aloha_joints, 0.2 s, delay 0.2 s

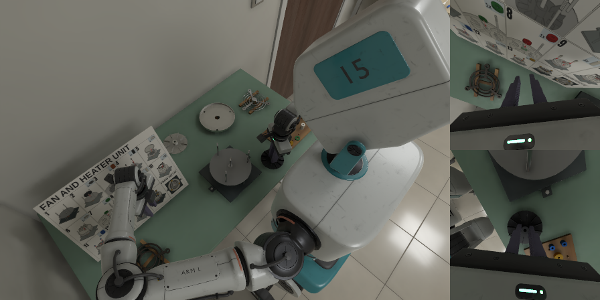R joints 83 43 -108 130 -110 76 31, 305 -147 843, 1 0 -100, 87 -50 0, 20. L joints 107 61 -122 98 -84 73 68, 459 363 910, 0 0 -100, 56 -83 0, 26. Torso joints 391. Camera 59 388 1809, 37 -37 -85, -71 -71 0
[1.875, 1.071, -2.123, 1.713, -1.463, 1.273, 1.182, 0.20, 1.452, 0.742, -1.893, 2.273, -1.912, 1.325, 0.538, 0.16, 0.391]

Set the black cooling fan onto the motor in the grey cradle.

[1.875, 1.071, -2.123, 1.713, -1.463, 1.274, 1.181, 0.20, 1.615, 0.688, -1.761, 2.282, -1.656, 1.425, 0.548, 0.00, 0.391]
